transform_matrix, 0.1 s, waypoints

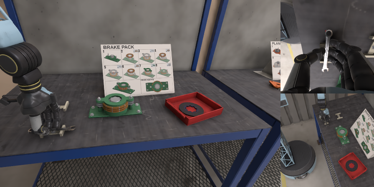R 524 -59 30, 6 0 -100, 100 -7 6, 7, tips 0 -17 176, 30 14 178, 0 13 178, -30 12 178. Base. Camera -1 -283 447, 84 -24 -49, -25 -97 4
matrix: 0.075 0.995 0.062 0.524 0.997 -0.075 -0.003 -0.059 0.002 0.063 -0.998 0.030; gripper: 0.007; thumb: 0.000 -0.017 0.176; index: 0.030 0.014 0.178; middle: 0.000 0.013 0.178; ring: -0.030 0.012 0.178
base: 0.000 0.000 0.000

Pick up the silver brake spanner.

matrix: 0.076 0.995 0.062 0.523 0.997 -0.076 -0.005 -0.060 0.000 0.062 -0.998 0.030; gripper: 0.009; thumb: 0.000 -0.018 0.176; index: 0.030 0.015 0.178; middle: 0.000 0.014 0.178; ring: -0.030 0.013 0.178
